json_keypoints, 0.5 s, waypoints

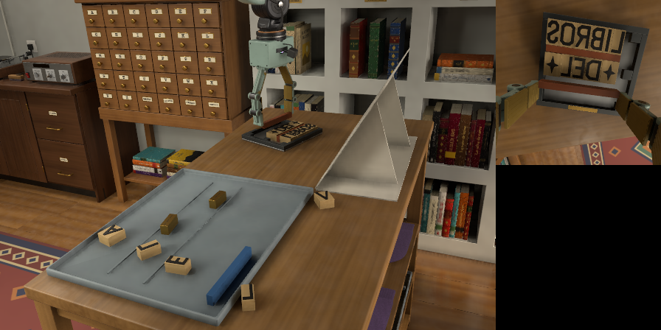R 891 -562 60, 0 0 -100, -95 32 0, 135. Camera -442 -1117 533, 82 40 -41, 42 -91 -6
{"arm": {"points": [891.5, -562.6, 180.2, 964.5, -587.5, 59.9, 817.9, -537.3, 60.4]}}

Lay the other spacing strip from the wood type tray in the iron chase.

{"arm": {"points": [890.5, -565.8, 155.1, 961.8, -590.1, 35.1, 819.3, -541.4, 35.0]}}
